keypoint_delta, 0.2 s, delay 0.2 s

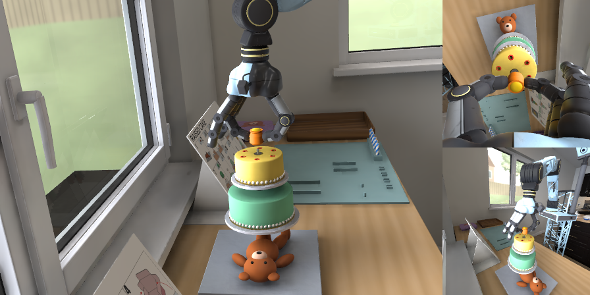R 52 316 1005, -5 100 1, -92 -5 39, 26, tips 0 -27 157, 30 95 176, 0 23 159, -30 103 173. Camera 1398, -3 31 95, 100 9 0

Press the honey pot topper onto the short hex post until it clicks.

R501515501486499504514501493t500507497i500500500m500490496r500505496
